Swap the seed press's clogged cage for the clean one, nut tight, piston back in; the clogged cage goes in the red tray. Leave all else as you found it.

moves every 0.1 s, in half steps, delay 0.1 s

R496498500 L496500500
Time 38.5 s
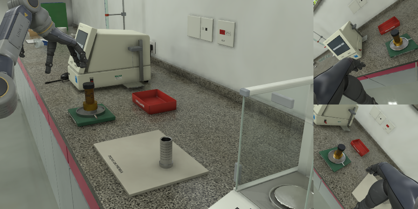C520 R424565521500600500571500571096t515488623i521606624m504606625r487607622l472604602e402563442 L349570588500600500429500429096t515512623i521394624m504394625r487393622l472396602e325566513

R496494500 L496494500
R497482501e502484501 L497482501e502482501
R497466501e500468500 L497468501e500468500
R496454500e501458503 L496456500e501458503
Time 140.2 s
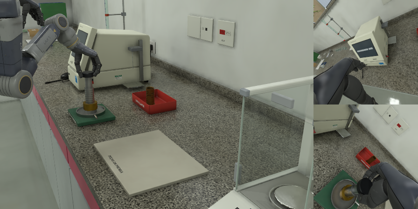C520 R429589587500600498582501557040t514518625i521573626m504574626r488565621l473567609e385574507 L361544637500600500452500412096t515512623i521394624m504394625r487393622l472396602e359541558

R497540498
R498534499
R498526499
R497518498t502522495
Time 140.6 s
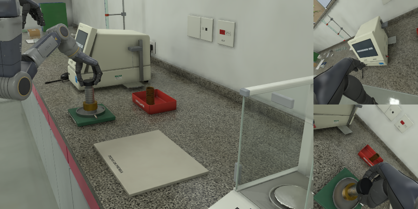C520 R429598587500600498582501558040t514518625i521573626m504574626r488565621l473567609e386574502 L361544637500600500452500412096t515512623i521394624m504394625r487393622l472396602e359541558

R497512498t501513498i500492499m500495499
R498504499t500501500i500499500m500499500
Rt500499500i500501500m500501500r500502500l500502500
Rt500498500i500503500m500503500r500503500l500503500
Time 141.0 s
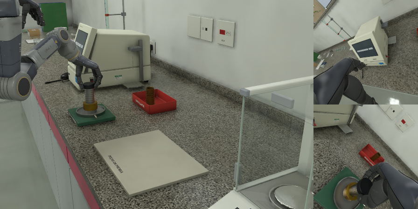C520 R429600587501600498582500558043t514517625i522574626m503575626r488566621l473567609e387574500 L361544637500600500452500412096t515512623i521394624m504394625r487393622l472396602e359540558

Rt500497500i500504500m500504500r500504500l500505500
Rt500494500i500507500m500507500r500510500l500510500
Ri500507499m500506499r500513500l500515500
Rr500512500
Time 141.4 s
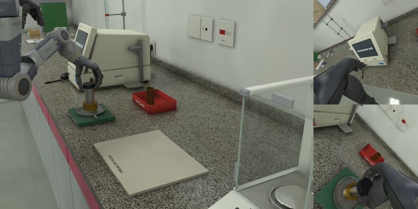C520 R429600587501600498582501558053t514512625i522580626m503581626r487574621l472576609e387574501 L361544637500600500452500412096t515512623i521394624m504394625r487393622l472396602e359541558

hold
Rt501500500i499500500m501500500
hold
hold
R497480498t500493500i500508500m500508500r500508500l501504500
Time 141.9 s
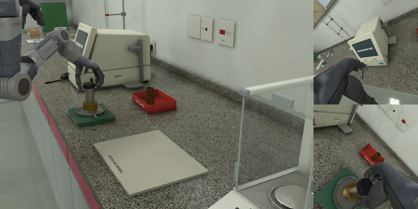C520 R429600587501600498582501558058t515510625i521583625m504583625r487583621l472585609e387574501 L361544637500600500452500412096t515512623i521394624m504394625r487393622l472396602e359541558

R497458498t500489500i500511500m500512500r500512500l500508498
R495440492
R492428486l500505498
R485428472m500501500
